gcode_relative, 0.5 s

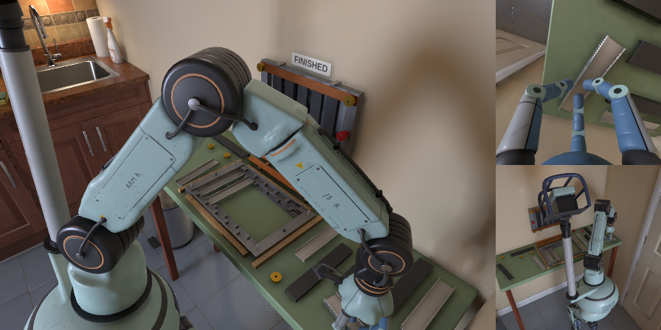R 288 -389 42, -1 0 -100, 98 -19 -1, 18, tips 0 -18 147, 14 9 146, -15 9 146. Base. Camera -67 -503 677, 50 63 -59, 78 -63 -2

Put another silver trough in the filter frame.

G91 G1 X0.3 Y0.0 Z-22.8 A0.0 B-0.1 C-0.2 S18.3
